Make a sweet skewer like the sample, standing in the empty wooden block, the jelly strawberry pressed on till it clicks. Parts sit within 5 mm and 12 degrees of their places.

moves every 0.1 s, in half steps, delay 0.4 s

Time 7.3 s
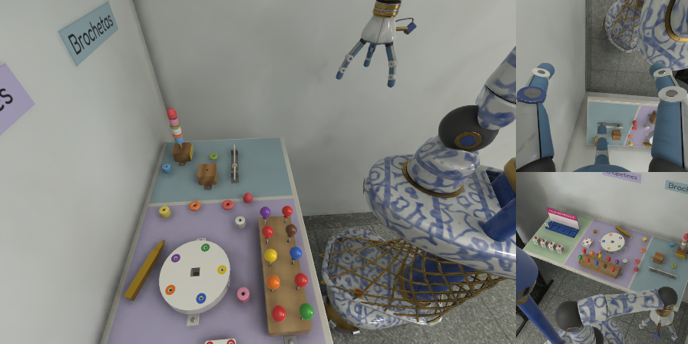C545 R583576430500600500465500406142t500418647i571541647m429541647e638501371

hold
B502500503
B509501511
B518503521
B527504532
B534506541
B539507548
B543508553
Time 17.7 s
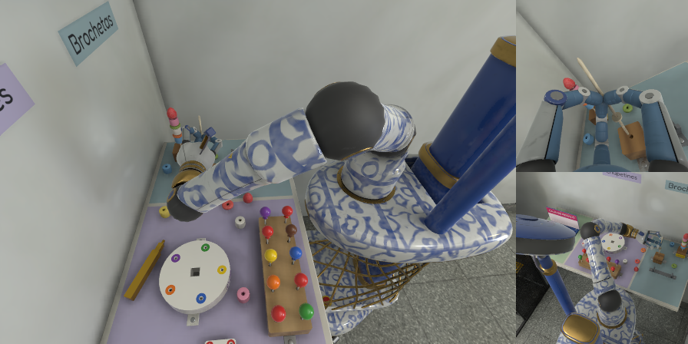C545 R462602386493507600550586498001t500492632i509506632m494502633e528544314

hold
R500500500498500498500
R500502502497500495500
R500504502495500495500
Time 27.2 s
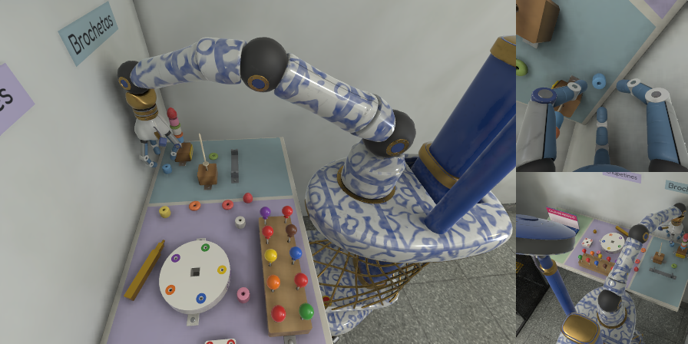C545 R427626392497600499401497489050t500467647i529516647m471517647e505546368

R501546506t500506500i496497500m505497500
R501542504t500505500i496497500m505497500
R502528500t500506500i496498500m505497500
R502514500t500506500i495498500m505497500e497506491
R500504500t500505500i495498500m505497500
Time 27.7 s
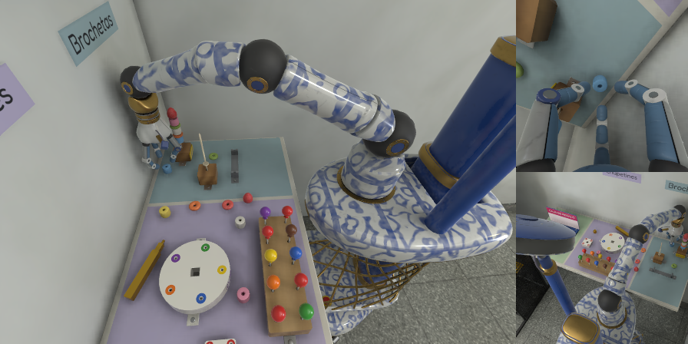C545 R427631392497600500401497489041t500473647i525515647m476514647e504547368

Rt500506500i496497500m505497500
Rt500501499i499499499m502499499
Rt500504498i495497497m505497497
Rt500506497i492496496m508496496
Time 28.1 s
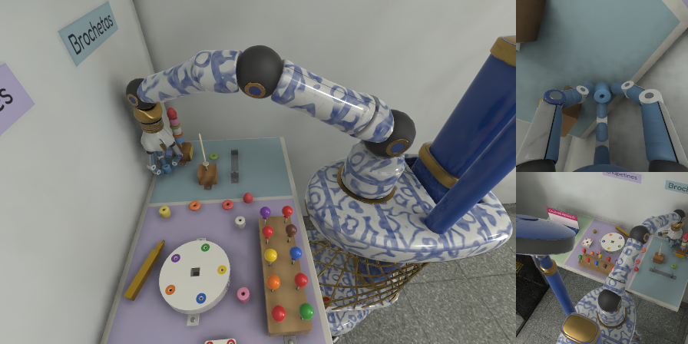C545 R428637393497600500401497489028t500480647i521512647m481511647e503550368

Rm507496497
R500496500
R500486500t500505498
R500470500i494496498
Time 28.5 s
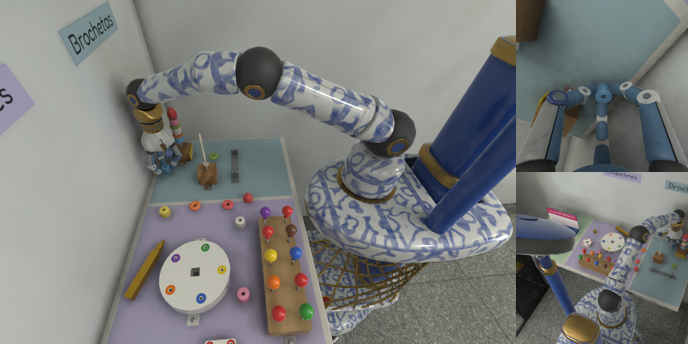C545 R427637393497600500401497489024t500482647i519511647m483510647e503550367

R504444499
R511422498
R517404497
R523394494
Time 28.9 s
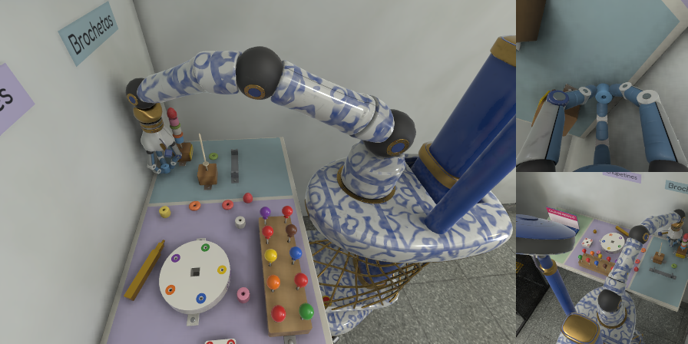C545 R427636393497600500401497489022t500483646i518511646m484510646e503549367

R530392493500500498500
R538394492
R544400489
R553404486501500496500
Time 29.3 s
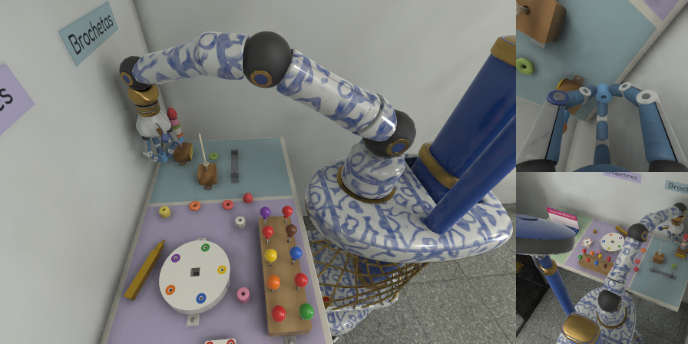C545 R429621392497600500401497489021t500483646i518510646m484509646e507542367

R568418483
R582436479499500496500
R591458476m504496497e580440479
R587478478
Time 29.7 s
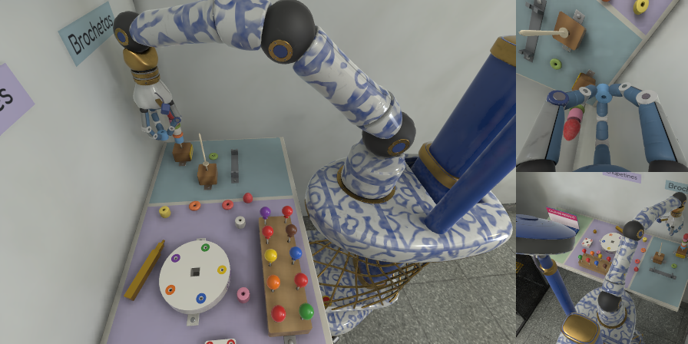C545 R436599391497600500401497489021t500483646i517510646m485509646e516530365

R566494482501500496500
R540500490
R517502495
Rm505499499
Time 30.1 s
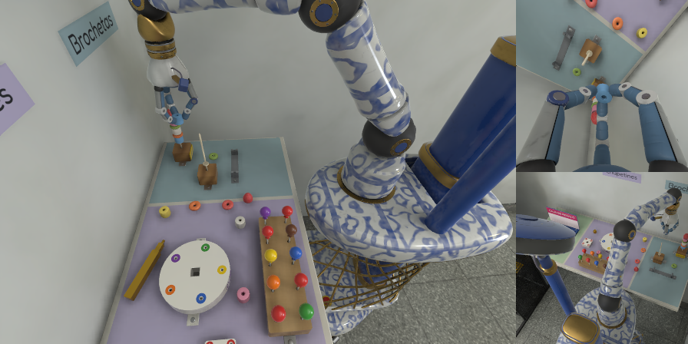C545 R453585386498600500401498489021t500483646i517510646m485509646e531516362

R502500500
hold
R500502500
R499512504
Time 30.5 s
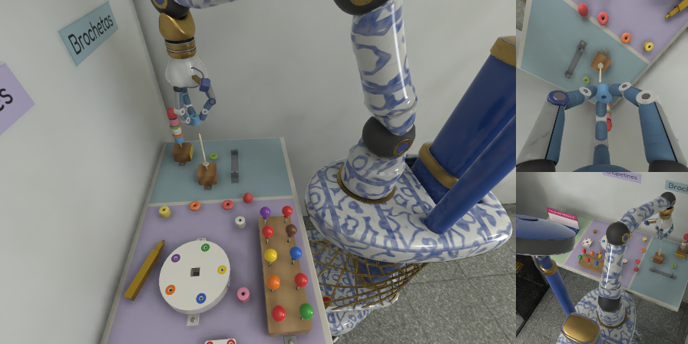C545 R462584384500600500401500489020t500483646i518510646m484507645e540511361

R501524508
R502536511
R502540511
R501536506i494495497m505499498
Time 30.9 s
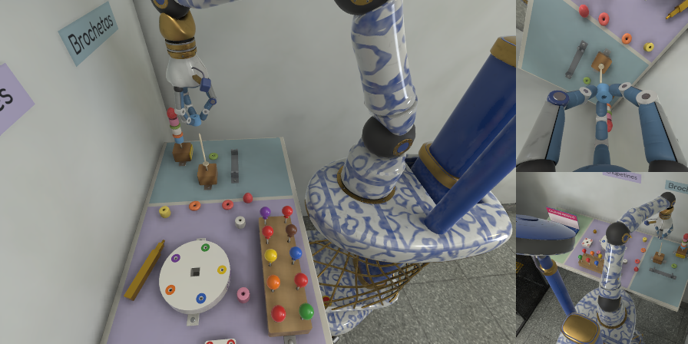C545 R463584384500600500401500489020t500484646i518510646m484508646e540511361

R500530502
R500538498
R500550498t500503498i496497498m502500499
R500564498
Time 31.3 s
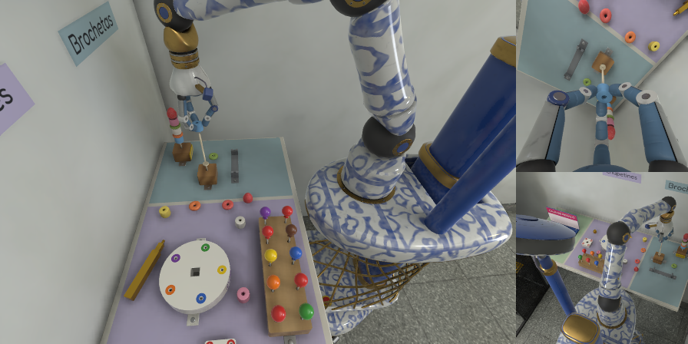C545 R463591386500600500401500489020t500484646i518510646m484508646e539512361

R500570498m503500499
R500574498i495496498m504499499
R502570498t500504499i494496497m505498498
R502554498i493497497
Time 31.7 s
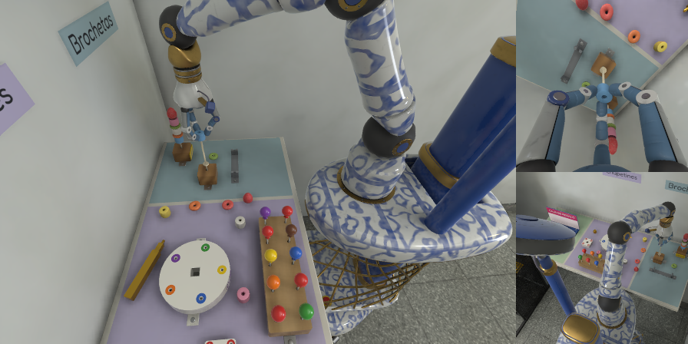C545 R463600386500600500401500489020t500484646i518510646m485509646e537513361

R500534498
R500518498
hold
Ri493497497
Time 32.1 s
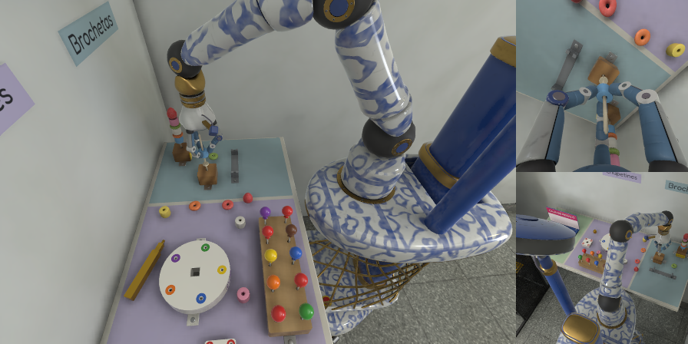C545 R463615385500600500401500489021t500484646i519509646m484509646e532516360

hold
hold
Rt500501499i497499499m503499499
R500500500t500499500i501500500m500501500
